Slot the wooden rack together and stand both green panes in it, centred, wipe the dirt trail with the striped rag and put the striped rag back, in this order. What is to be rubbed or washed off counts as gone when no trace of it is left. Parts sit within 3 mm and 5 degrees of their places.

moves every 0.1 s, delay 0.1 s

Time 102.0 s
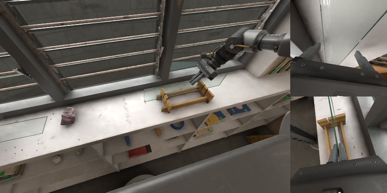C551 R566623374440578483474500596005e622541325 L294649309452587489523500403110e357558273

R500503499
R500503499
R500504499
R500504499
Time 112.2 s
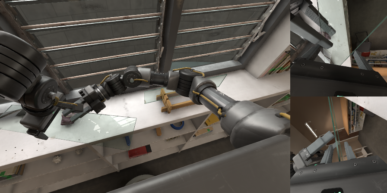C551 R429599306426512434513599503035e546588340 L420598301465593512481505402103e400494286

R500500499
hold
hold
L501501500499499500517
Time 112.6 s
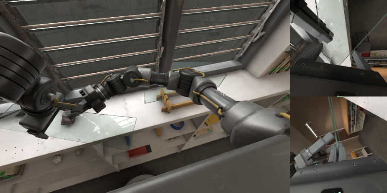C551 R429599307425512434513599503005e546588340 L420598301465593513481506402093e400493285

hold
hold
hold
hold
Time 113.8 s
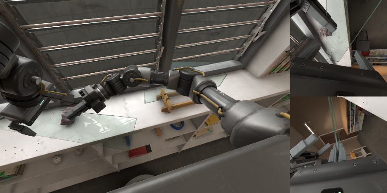C551 R430599306426513434514599504005e546587340 L418586301465593512482506402110e397486277

R536499515510497502500 L500488500
R548500520513496502500 L501496501
R554499522515495503500
R556498522516495503500
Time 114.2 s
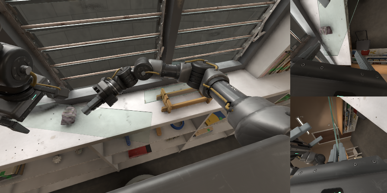C551 R445599312429523433511597521005e557581343 L418582301465593512482505402110e396483272

R556498521517495503500
R555498521516495502500
R555499522516495502500
R556498523516496503500
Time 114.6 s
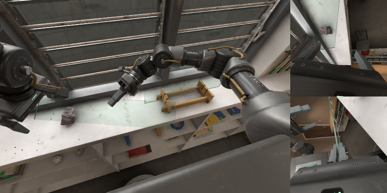C551 R468599321434537435506589545005e575569346 L418582301465593512482505402110e396483272

R556498524516496503500
R556498524517495502500
R556498523517495502500e539469487
R555498523516496502500
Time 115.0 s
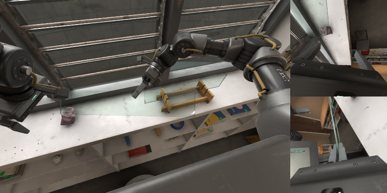C551 R491599331437551441499575566005e592557343 L418582301465593512482505402110e396483272

R555499524516496502500
R555499524517496502500
R555499524517496503500
R555498524516496502500
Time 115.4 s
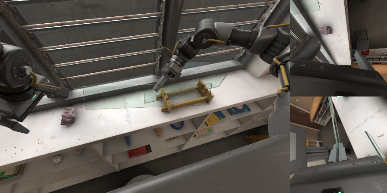C551 R514599341440563451492556582005e607546336 L418582301465593512482505402110e396483272

R556498524516496502500
R555497524516496502500
R554498524517496502500
R554498525517496502500e524489479
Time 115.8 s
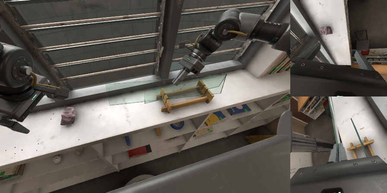C551 R537599350441572462483535592005e618540328 L418582301465593512482505402110e396483272

R555498525517496503500e523490478
R553497524516497503500
R548499522515497502500
R540503518512498502500
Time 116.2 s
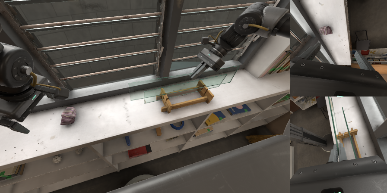C551 R559599360441577476476511596005e627536320 L418582301465593512482505402110e396483272

R527514512508499501500
R515523507505500501500
R507525503
R502521500
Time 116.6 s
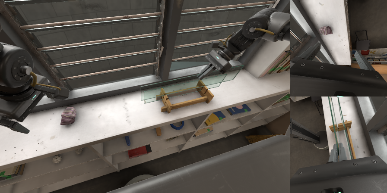C551 R569606365441579484473500596005e631538316 L418582301465593512482505402110e396483272

R500512499
hold
R500497499
hold
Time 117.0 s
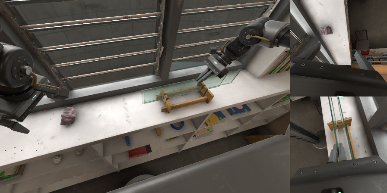C551 R569612365441579484474500596005e631541316 L418582301465593512482505402110e396483272

hold
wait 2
R498497499 L498500499
L497500498
R498497499
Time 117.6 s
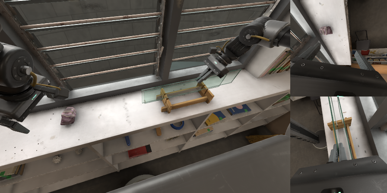C551 R569611365441579484474500596005e631541317 L417582301465593512482505402110e396483272

hold
hold
R500497500500500502500
R500498499
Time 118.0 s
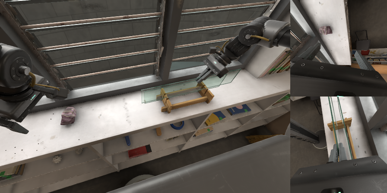C551 R569611365441579484474500596005e631541317 L417582301465593512482505402110e395483271

R500501499 L500500499
R500503499
R500503500
R501503500
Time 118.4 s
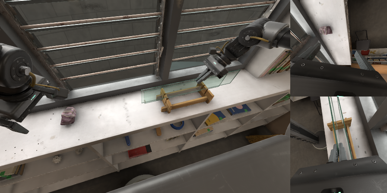C551 R568612365440579484474500596005e631542317 L417582301465593512482505402110e395483272

R501504500
R500504499
R500503499
R500502499
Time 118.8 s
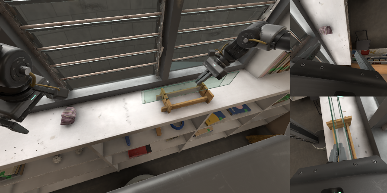C551 R569615365440579484474500596005e631543317 L417582301465593512482505402110e395483271

R500503499499500501500
R499504499
R500504500500500501500
R500503500
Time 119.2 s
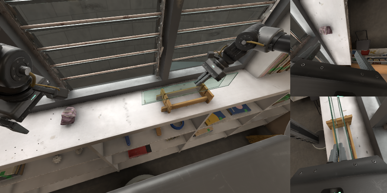C551 R569617365440578483473500596005e630544318 L417582301465593512482505402110e395483272

R500503499
R499504499
R500504499
R500503500
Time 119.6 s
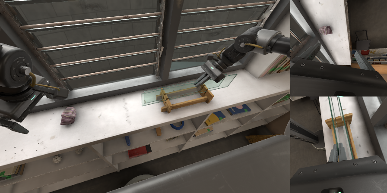C551 R569620365440578484474500596005e630545318 L417582301465593512482505402110e395483272

R500503500
R499503500
R500504499
R500504500
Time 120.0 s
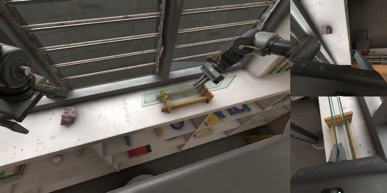C551 R569622365440578483474500596005e630546318 L417582301465593512482505402110e395483272

R500504500
R500503500
R500503499
R499503499
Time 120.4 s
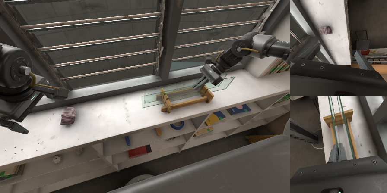C551 R569625365440578483474500596005e629547319 L417582301465593512482505402110e395483272

R499504499
R500503500
R500501500
hold
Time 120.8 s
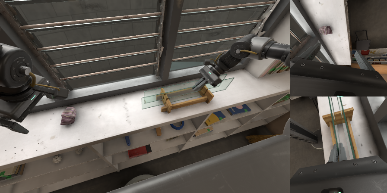C551 R569627365440578484474500596005e629548319 L417582301465593512482505402110e395483272

hold
L500500501
R500500500 L499503503502497498500
R500501499500500501517 L497507505505492495500
L495512508508486492500
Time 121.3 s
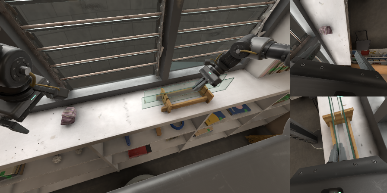C551 R569627366440578484474500596005e629548319 L417583301465593512483507402110e395484272

L492515511511482489500
L491518514513479487500
R499498500 L490518514513478486500
R499492499 L491518514513478486500e472521494
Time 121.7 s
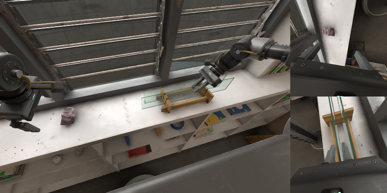C551 R569627365440578484474500596022e630548319 L414589306475595518509521403110e384491271

R500485499 L491518513513478487500
R500476500 L493515512511481489500
R500472500 L495511509508486492500
R500474500 L495509508507488493500
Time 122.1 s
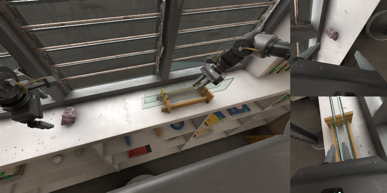C551 R569622365439578484474500596022e631546318 L411596311486595529543532415110e373500269

R499481499500500500510 L495509508507488492500
R495488496500503501500 L493512511510484490500
R490492491500508503532 L491516513512480489500
R484492484500514505500 L490518514513478488500
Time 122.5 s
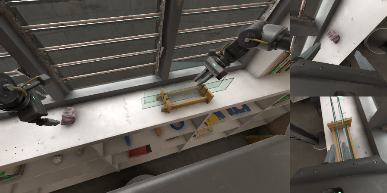C551 R568613365439578485475499597027e632544316 L409601315491593537562534430110e367507267

R479489479500519507538 L490517514514478487500e483526494
R475486475500522509500 L490516513515478487500e482532494
R473485473501524510534 L489516513516477487500e482536495
R474485474501524510500 L488517514516477487500e485536497
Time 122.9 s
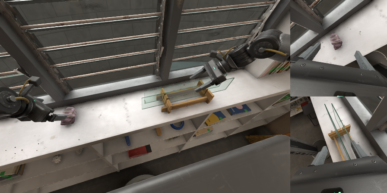C551 R560609357431572501500498600079e642548303 L404608321493586551586531460110e360518266

R476487478500521510516 L488517514515478487500
R482490484500516508500 L488517514514478487500
R489494489500511505500 L489517514514478488500
R495497495 L490517513513480489500
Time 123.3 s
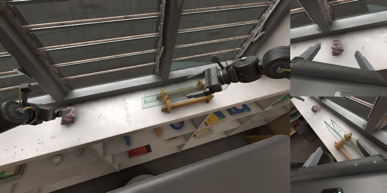C551 R550604348426563523529499596109e649551291 L400615327489575565598518496110e355532265

R499499498 L492518510511484490500
L494524507508489493500
L496531504505492495500
L497531502503496497500
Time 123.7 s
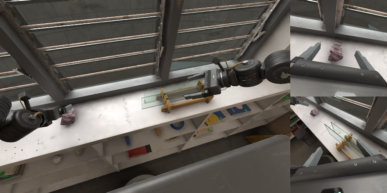C551 R549603346426562527534500594109e649552289 L396623331482566573597502522110e352544265

L499524501e495525488
L500513500501500500500e498513493
R500500500 Le500505497
hold
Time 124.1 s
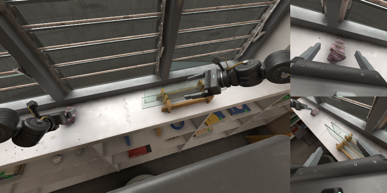C551 R549603347426562527534500594109e649552289 L395633332480565574596499527110e351555262

hold
hold
hold
L500509503
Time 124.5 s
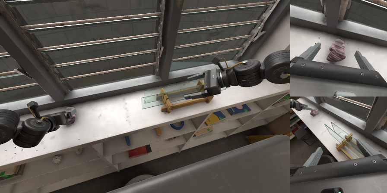C551 R549603347426562527534500594109e649552289 L395633332480565574596499526110e351555262

L500519506
L499528511
L498532516
L497527517
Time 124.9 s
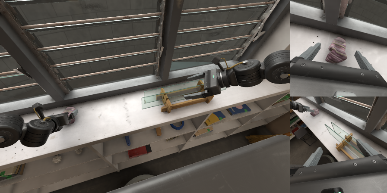C551 R549603347426562527534500594109e649552289 L395640335480565573596499527110e351561262

L497517514
L498508508
hold
hold
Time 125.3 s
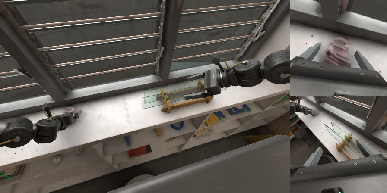C551 R549603346426562527534500594109e649552289 L394648340480565574596499526110e353567264

L500499499500500500460
L500500500500500500460
L500500501500500500460
hold
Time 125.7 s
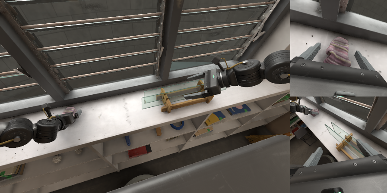C551 R549603347426562527534500594109e649552289 L394648340480565574596499526110e353567264

L500500500500500500460
L500500499500500500460
L500500499500500500490
L500500500500500500490
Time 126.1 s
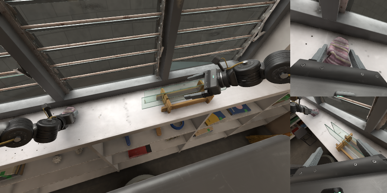C551 R549603347426562527534500594109e649552289 L394648340480565574596499526069e353567264

L500500500500500500490
L500500500500500500490
L500500500500500500490
L500500500500500500490
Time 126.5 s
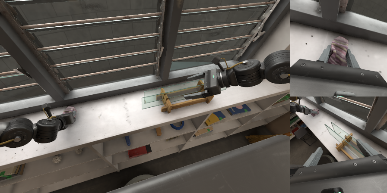C551 R549603347426562527534500594109e649552289 L394648340480565574596499526049e353567264

L500499500500500500490
L500499500500500500490
L500500500500500500490
L500500500500500500490
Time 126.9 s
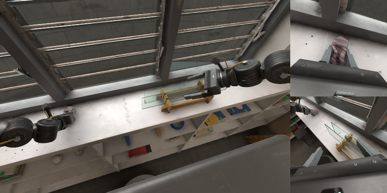C551 R549603347426562527534500594109e649552289 L394648340480565574596499526039e353567264

L500500500500500500490
L500500500500500500490
L500500500500500500490
L500500500500500500490
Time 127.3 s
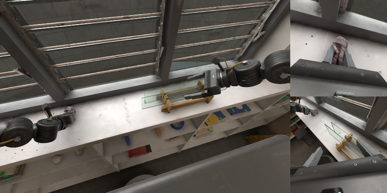C551 R549603347426562527534500594109e649552289 L394648340480565574596499526027e353567264

L500500500500500500491
L500500500500500500491
L500500499500500500494
L500500499500500500495
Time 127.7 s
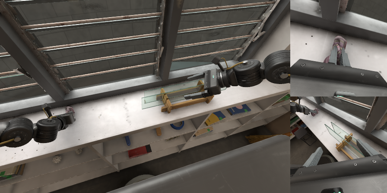C551 R549603347426562527534500594109e649552289 L394648340480565574596499526011e353567264

hold
hold
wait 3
L501491500e500491503
L503483502
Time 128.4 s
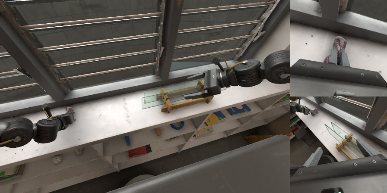C551 R549603347426562527534500594109e649552289 L394648340480565574596499526009e353567264

L511481506500501500500
L521486510500502500500
L534491517500504500500
L543496522500505501500
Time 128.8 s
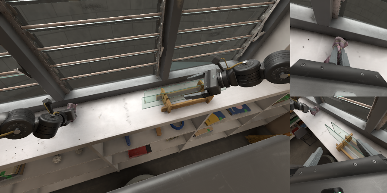C551 R549603347426562527534500594109e649552290 L400642343482564574597499524009e355563268

L551499526500505501500e536505546
L555500527500505500500e541504547
L555499527500505500500
L555499526500506500500
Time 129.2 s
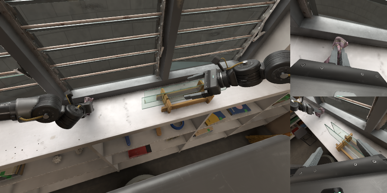C551 R549603346426562527534500594109e649552289 L421641354488564576599499517009e368565285

L556499526500506500500
L555499526500506500500
L555500526500506500500e545503527
L554500526501506500500
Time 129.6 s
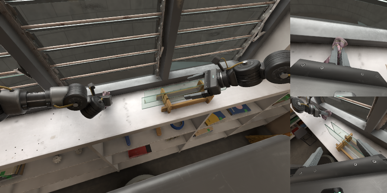C551 R549603347426562527534500594109e649552289 L445641365494564576600500508009e386568299

L550502522501505500500
L542505517500504500500
L528510512500503500500
L514515507501502500500
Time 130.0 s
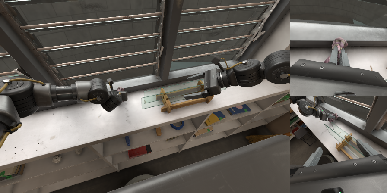C551 R549603347426562527534500594109e649552289 L464642374499564577600500502009e404570307

L504519503
L500519502500501500500
L499512502
hold
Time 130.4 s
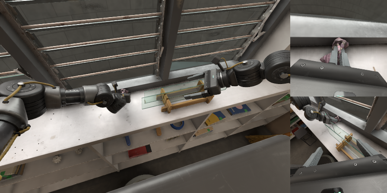C551 R549603347426562527534500594109e649552289 L466650375499564577600500501009e409574308

hold
hold
hold
L501501494499502500500
L504502484498505500500
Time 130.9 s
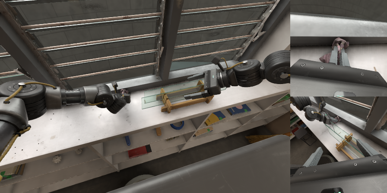C551 R549603347426562527534500594109e649552289 L466650375500564577600500500009e409574308

L507502475498507500500
L509502469497508500500
L509502467497509500500
L509502467497509500500
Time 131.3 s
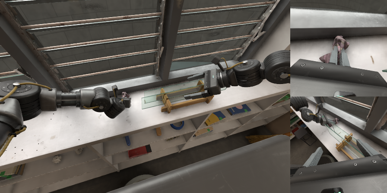C551 R549603347426562527534500594109e649552289 L469650367506566575600500492009e405573307

L510501467496509500500
L510502466496510501500
L510502467496510501500
L510501466497509501500
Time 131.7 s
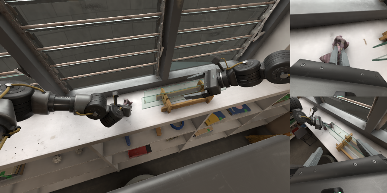C551 R549603347426562527534500594109e649552289 L473651353515569571598500479008e401572306

L510501467497509501500
L509501467496509501500
L508501470497509501500
L508501473497508501500
